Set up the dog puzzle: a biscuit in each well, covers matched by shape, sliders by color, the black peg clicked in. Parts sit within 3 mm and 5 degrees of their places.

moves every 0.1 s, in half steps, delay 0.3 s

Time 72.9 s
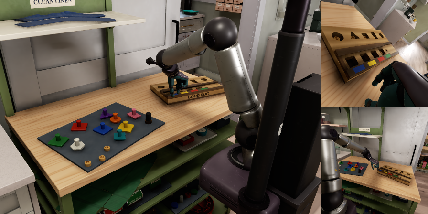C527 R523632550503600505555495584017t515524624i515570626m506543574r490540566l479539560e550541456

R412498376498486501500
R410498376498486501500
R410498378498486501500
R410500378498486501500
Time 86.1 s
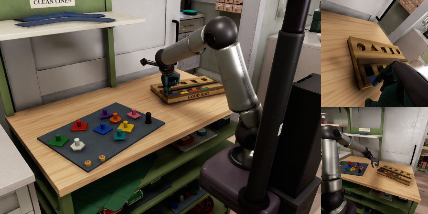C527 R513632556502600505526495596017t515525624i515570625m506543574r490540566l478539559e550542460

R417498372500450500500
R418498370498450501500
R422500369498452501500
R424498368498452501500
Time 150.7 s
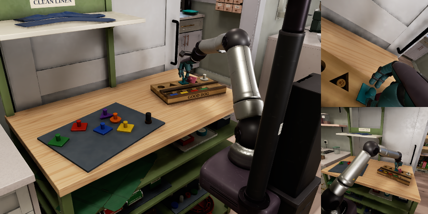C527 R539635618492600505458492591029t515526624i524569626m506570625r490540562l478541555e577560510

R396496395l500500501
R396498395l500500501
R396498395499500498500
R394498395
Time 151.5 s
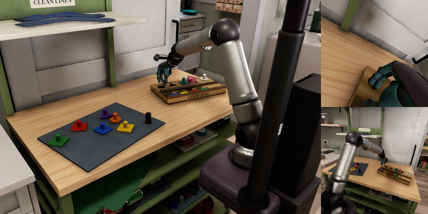C527 R507633588494600504458493591030t515525624i524569626m506569625r490540566l478539560e561548490

R394498395
R394498395
R396498395499500498500
R396498395
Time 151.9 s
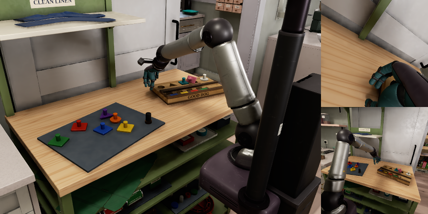C527 R491633572495600504458494590030t515525624i524569626m506569625r490540566l478539560e552546479

R396498395
R394498395499498498500
R397500397
R395498397
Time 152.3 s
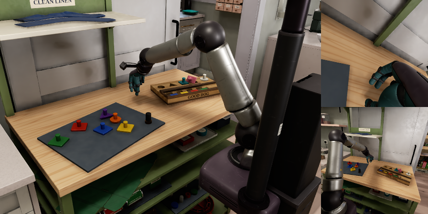C527 R474632555497600504458495590030t515525624i524569626m506569625r490540566l478539560e544547469

R401502402499500498500
R409506410
R428514425499500498500
R449522446
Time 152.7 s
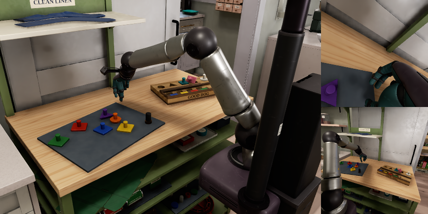C527 R457633539497600504457496590030t515525624i524569626m506569625r490540566l478539560e536549460

R472520469
R487516485
hold
hold
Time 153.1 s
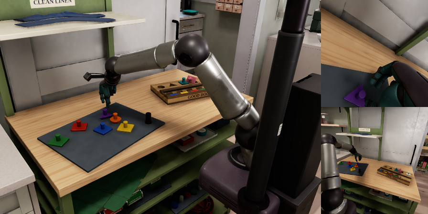C527 R446635528499600503457496590030t515525624i524569626m506569625r490540566l478539560e530554454

hold
hold
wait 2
R506498500
R507498502
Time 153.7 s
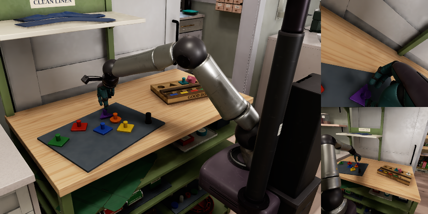C527 R444637527499600503457496590030t515525624i524569626m506569625r490540566l478539560e528555454

hold
hold
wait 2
R502512499
R502524499
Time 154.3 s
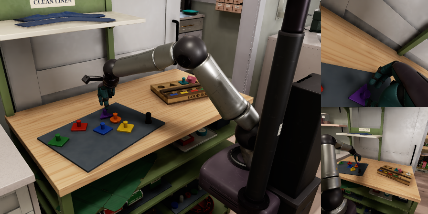C527 R445637527499600503457496590030t515525624i524569626m506569625r490540566l478539560e528555454

R502534499
R502536499
R502530499
R504522499t500505500i500493499m500494500
R502514499t500510500m500490500
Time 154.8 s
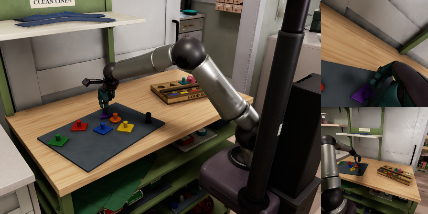C527 R445640527499600503457496590030t515525624i524569626m506569625r490540566l478539560e527556454

R502508499i500494500m500495500
Rt500503500i500496500m500495500
Rt500501500i500498500m500499500
Rt501508498i499496499m500494498r500500499l500500499
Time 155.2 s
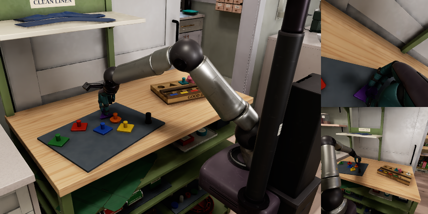C527 R445644527499600503457496590020t515529624i524564625m506564625r490540566l478539560e526557454

Rt502520493i498491497m500490495r500500497l501500498
Rt503527488i498487495m499486493l501501497
Rt502522491i498489496m499489495r500500497
Rt502520492i498489496r500500497l501500497
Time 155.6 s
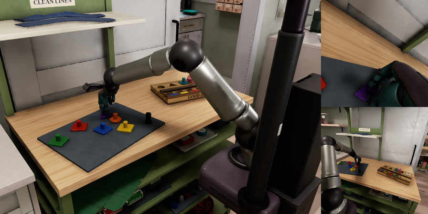C527 R444645527499600503457496590011t515534624i524560625m506559625r490540566l478539559e525557454

Rt501517493m500491496r500500497l500500498
R504496499t501515495i498491497m500492497r500500497l500500498
R504482501t501513495i498492497m501493497r500501497l500501498
R507464502t500512496m501494497l500501498
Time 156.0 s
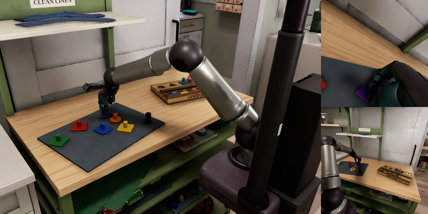C527 R444645527499600503457496590007t515537623i524560625m505557624r490540562l479539555e525557454

R514438513t500511497i499493498m500495498r500501498l500501498
R529422527502500499500t500510497i499494498r500501498l500501498
R551424554504500499500
R574438576503500497500t499509497i499495498m500496498r500501499l500501499
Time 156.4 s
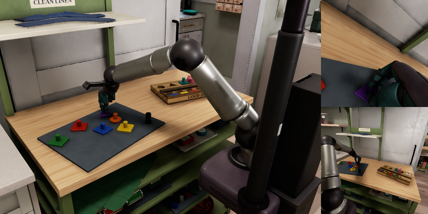C527 R445642527499600503457496590008t516536624i524560625m506558625r490541558l479541553e526557454

R590462593503500497500t499508497
R599480602503500497500t499507498m500497499r499501499
R602492606t500508498m500496499r499501499
R602496606504500499500t500511496i499494498m500495498
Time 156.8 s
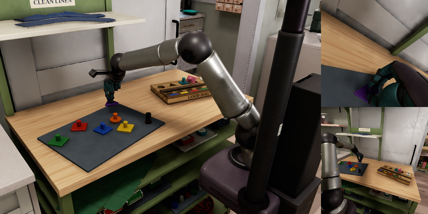C527 R452631535500600505457495590008t515536624i524560625m506558625r490542557l478542551e532552456

R602498606504500499500
R602496608506500498500i499495499
R602498608505500496500t500510497
R604498607t500511496i498494498
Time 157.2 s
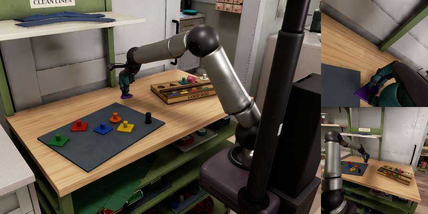C527 R468630552501600506457495590008t515536624i524560625m506558625r490543556l478542551e538549464

R604498605505500496500
R604498607t500510497i499494498
R602498608506500498500
R602498608
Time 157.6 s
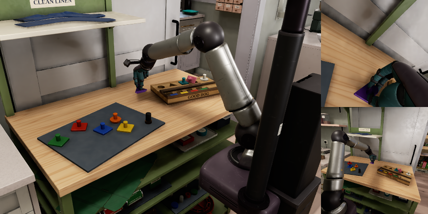C527 R483630569503600509457493590008t515536623i524560625m506558625r490543556l478542551e544548472

R602498608506500498500
R602498606
R602500606506500498500
R601502604
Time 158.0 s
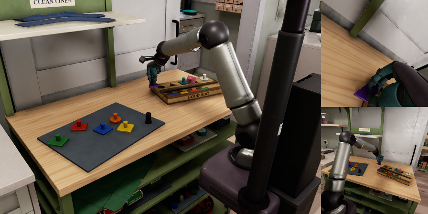C527 R499629586504599511456492590008t515535624i524559625m506558625r490543556l478542551e550548482

R595512595503500497500
R582520582
R559530558
R535534536502500499500t500510497i499495498
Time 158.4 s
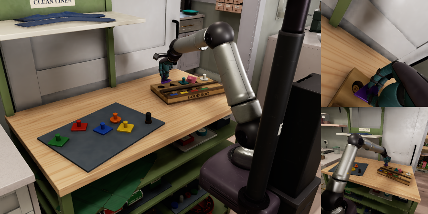C527 R515630602505599513456490589008t515535624i524559625m506558625r490543556l478542551e557551493

R517526516
hold
hold
hold
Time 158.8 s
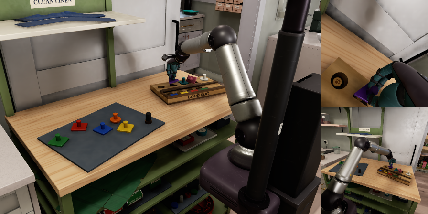C527 R524634612506599514456490589008t515535624i524559625m506558625r490543556l478542551e562556502

Rt501511497
hold
hold
Rt500510497
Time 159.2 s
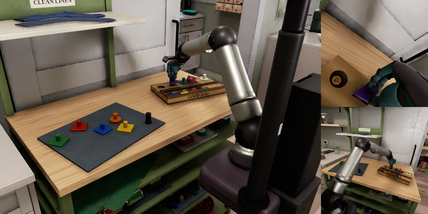C527 R524636612506599514456490589008t515535624i524559625m506558625r490543556l478542551e562556503

R499498498t500509497
Rt500508497m500496498
R499498496
Ri499496499
Rt500510497i499495499m500495498
Rt500512496i498494498
Ri498493498
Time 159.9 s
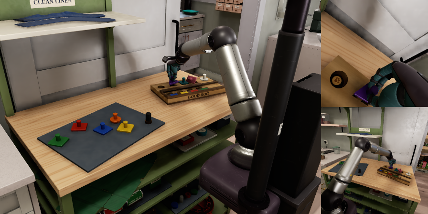C527 R524636612506599514456490589008t515535624i524560625m506558625r490543556l478542551e562556503

hold
R502500499t501511497i499494498
R502506499502500501500
R504510499503500503500
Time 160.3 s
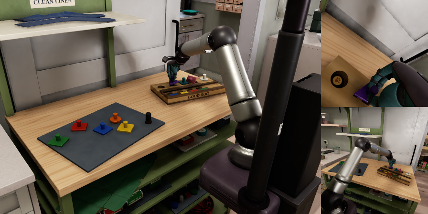C527 R524636612506599514456490589008t515536624i523560625m506558625r490543556l478542551e562556502

R504512499t500509497i499495498
R501510496t500508497m500496498
R498506492t500507498
R496506493498500501500i499496499
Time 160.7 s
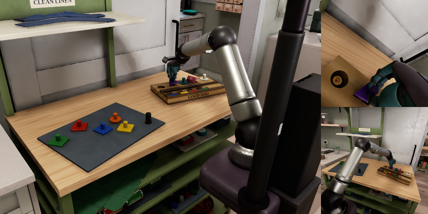C527 R524637612505599515456489589008t515536624i524560625m506558625r490543556l478542551e562556503

R499506496495500504500t500511496i499495498
R502508501488500508500m500495498
R509512508483500513500i499494498
R509512510481500514500t501512496i499493498m500494498
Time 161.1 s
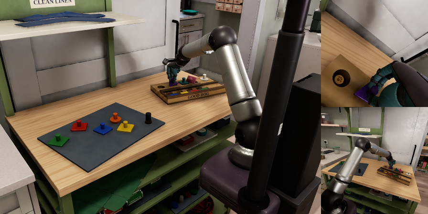C527 R524638612504599515456488589009t515535624i524559625m506558625r490543556l478542551e562556503

Rt501514495m500493497
Ri499492498
Rt501513496i498493498
Rt501512496m500494497
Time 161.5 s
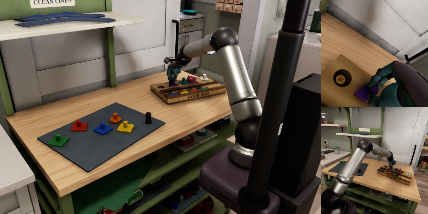C527 R524640612499600508457493590008t515536623i524560625m506558625r490543556l478542551e565558506

Rt501511497i498494498
Ri499494498m500495498
Rt500505498i500497499m500498499
R501498498t500500499i500499500m499500500
Rt500498500i500502500m500502500
Rt500496500i500504500m500504500
R502488499t500492500i500509500m501511500r500499502l500499501
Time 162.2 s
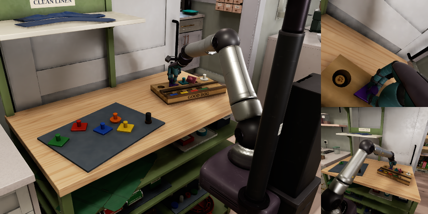C527 R524640613497600505457494590009t515535624i524560625m506558625r490543556l478542551e567559508

R502470499t500492500m500510500r501497503l501498505
R491456484t500495501i500504500m500506500r500498506l500499503
R473454456r500499504l501499505
R449464425l501499504
